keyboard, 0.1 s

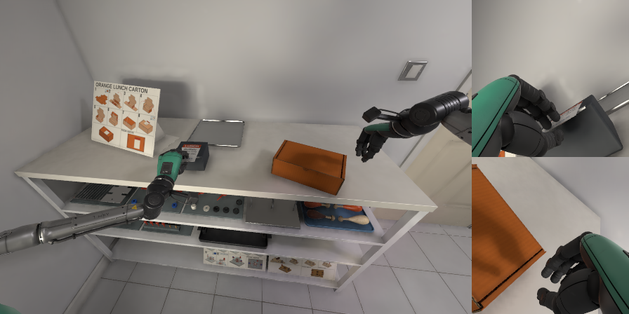R 399 326 434, 0 100 1, 16 -1 99, 13, tips 15 33 124, 21 61 125, 4 62 125, -13 62 122, -28 64 109. L -194 392 501, 6 54 84, -3 84 -54, 8, tips 15 -35 125, 21 -59 126, 4 -57 126, -12 -57 122, -28 -61 109. Base. Head 9 33. Camera 1370, -1 60 80, 100 1 0

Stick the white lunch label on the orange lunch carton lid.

L> x8 thumb 0 -2 0 index 0 2 0 ring 0 2 0 little 0 2 0
